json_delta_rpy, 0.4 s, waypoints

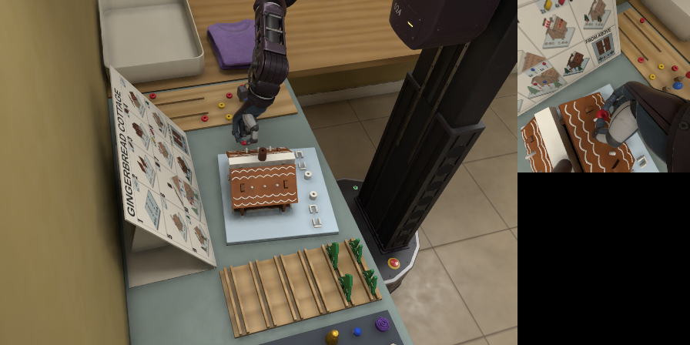R 508 83 968, 7 64 -77, 40 -72 -56, 8, tips 15 25 90, 15 52 91, 5 38 54, -9 35 48, -18 35 44. Base. Camera 702 751 1750, -20 -58 -79, -96 27 5

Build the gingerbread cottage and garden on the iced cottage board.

{"arm": {"position": {"x": -0.7, "y": 2.6, "z": -2.5}, "rotation": {"roll": 0.9, "pitch": -0.7, "yaw": -0.2}, "grip": 0.00, "thumb": {"thumb_x": 0.5, "thumb_y": 3.7, "thumb_z": -1.9}, "index": {"index_x": 0.5, "index_y": -3.5, "index_z": -1.8}, "middle": {"middle_x": 0.0, "middle_y": 0.0, "middle_z": -0.1}, "ring": {"ring_x": -0.2, "ring_y": 0.2, "ring_z": -0.2}, "little": {"little_x": 0.5, "little_y": -0.8, "little_z": 0.6}}}
